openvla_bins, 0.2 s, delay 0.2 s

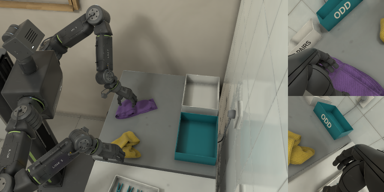R -127 254 1161, 6 66 75, 99 -14 5, 44, tips 12 11 104, 18 67 105, 3 68 106, -10 68 102, -23 70 92. L -88 45 1438, 0 66 75, -99 -9 8, 52, tips 12 -7 105, 18 -72 105, 3 -72 105, -11 -72 102, -23 -73 92. Base. Camera 1160, -6 -66 -75

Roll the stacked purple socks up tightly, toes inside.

128 128 128 128 128 128 140 128 128 128 128 128 128 128 128 128 128 128 128 128 128 128 128 128 128 128 128 128 173 128 128 128 128 128 128 128 128 128 128 128 128 128 128 128 128 128 128
